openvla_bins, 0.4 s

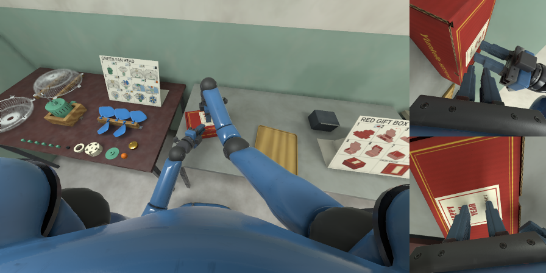R 18 -112 817, 0 54 84, 18 83 -53, 30. L -13 -48 754, 49 -57 65, -5 -77 -64, 14. Base. Camera 729, 0 -54 -84

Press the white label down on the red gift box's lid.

127 129 139 128 128 128 120 128 128 128 128 128 128 38 128 128 128
